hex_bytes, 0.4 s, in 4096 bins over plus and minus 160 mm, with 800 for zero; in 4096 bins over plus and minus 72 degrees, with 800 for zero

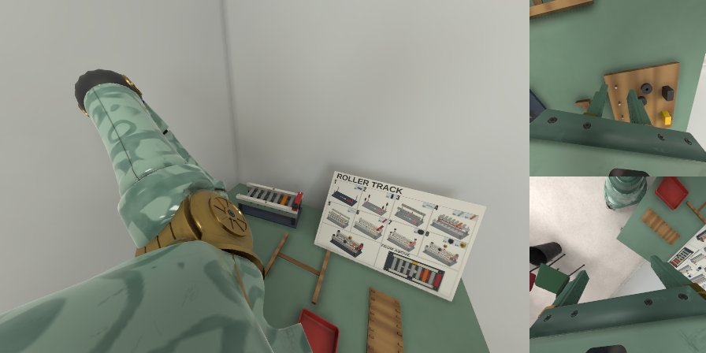R 351 86 -144, 0 100 0, -31 0 95, 110. L -143 510 391, 1 100 0, -80 1 -60, 36. Base. Head 72 32. Camera 1404, 0 53 85, 100 0 0

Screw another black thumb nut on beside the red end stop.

8008008008008008000007A6B2796780280075CAD5800800800800800
